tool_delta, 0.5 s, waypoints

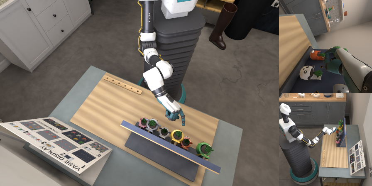R 135 723 268, -9 80 -60, 89 -20 -40, 0, tips 33 78 94, 28 110 121, 5 40 64, -10 37 59, -22 38 55. Base. Camera 914, -1 86 50, 100 1 0

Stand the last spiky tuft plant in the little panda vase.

R482521467497540556500t500500500i500500500m500500500r500500500l500500501 B500500500
